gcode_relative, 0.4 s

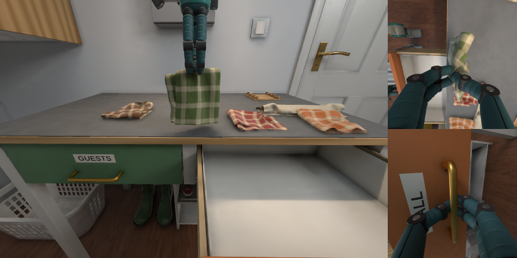R 226 -268 42, 92 -1 -40, -40 -1 -92, 0, tips 0 -4 143, 12 3 145, -12 3 144. L 523 -2 338, 1 0 -100, 100 -2 1, 0, tips 0 6 142, 12 -6 144, -12 -6 144. Base. Head 0 25. Camera 192 0 345, 91 0 -42, 0 -100 0

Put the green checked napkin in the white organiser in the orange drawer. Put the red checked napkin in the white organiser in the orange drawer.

T1 G91 G1 X-9.7 Y0.1 Z-0.1 A0.0 B0.0 C0.0 S0.1
T2 G91 G1 X0.0 Y0.0 Z0.0 A0.0 B0.0 C0.0 S0.2
